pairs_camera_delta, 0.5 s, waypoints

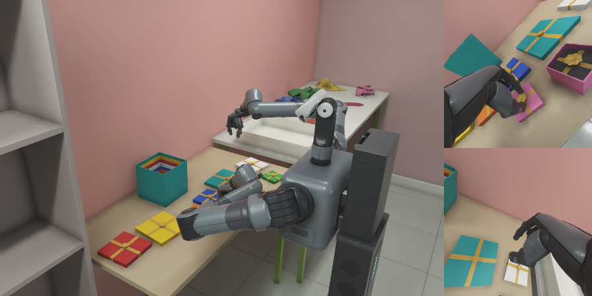R 62 -70 1847, -1 91 41, -59 -34 73, 15, tips 17 24 123, 25 68 124, 6 44 74, -13 40 66. L 31 241 1672, -1 91 42, 68 31 -66, 9, tips 17 -28 123, 25 -63 125, 6 -44 69, -13 -41 62. Base. Camera 1698, 1 -91 -42

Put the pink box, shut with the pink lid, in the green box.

R: position x=+0 y=+0 z=+0 grip=+1 thumb thumb_x=+0 thumb_y=+0 thumb_z=+0 index index_x=+0 index_y=+0 index_z=+0 middle middle_x=+0 middle_y=+0 middle_z=+0 ring ring_x=+0 ring_y=+0 ring_z=+0 | L: position x=+0 y=-20 z=-9 grip=-9 thumb thumb_x=+1 thumb_y=-4 thumb_z=-1 index index_x=+0 index_y=+4 index_z=-1 middle middle_x=+0 middle_y=+0 middle_z=+0 ring ring_x=+0 ring_y=+0 ring_z=+0 | base forward=+0 left=+0 turn_left=+0.0
